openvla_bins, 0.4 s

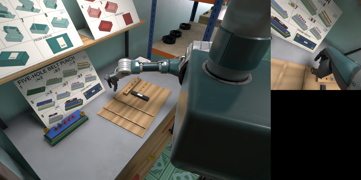R -140 -13 972, -3 75 66, -67 -50 54, 15, tips 15 26 124, 15 68 126, 6 44 74, -9 40 66, -21 39 60. Base. Camera 736, 3 -75 -66

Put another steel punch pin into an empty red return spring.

182 97 174 127 136 136 40 128 128 128 128 128 128 128 128 128 128 128 128 128 128 128 128 128 128
